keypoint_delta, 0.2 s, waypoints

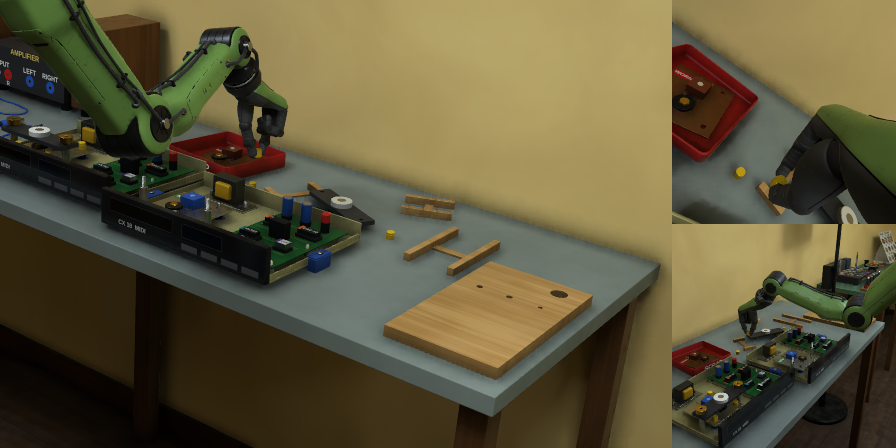R -86 603 1872, 2 100 -1, 64 -1 77, 2, tips 15 34 124, 16 57 126, 6 44 66, -10 41 58. Base. Camera 682, 3 37 93, 100 -8 0

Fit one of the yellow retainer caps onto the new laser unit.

R489486461498500504491501498t502512496i502488496m500500498r500500500 B500500500
